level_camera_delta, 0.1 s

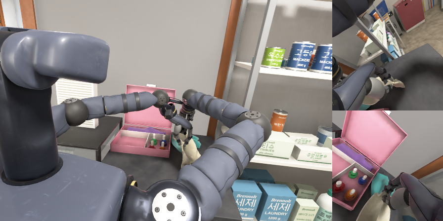R 117 384 864, 1 100 5, 7 -5 100, 1, tips 17 38 124, 24 53 126, 7 54 125, -11 43 56, -22 41 51. L 105 390 709, 3 100 1, -98 3 -19, 1, tips 15 -40 123, 23 -56 125, 7 -56 125, -10 -43 56, -22 -42 51. Base. Camera 545, 3 33 94, 100 -9 0

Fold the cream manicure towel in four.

R490476479500500500499t501524490i496486494m499489495r500500500l500500500 L490473476500500500499t503482493i498511496m499509496r500501500l500501501 B500500500
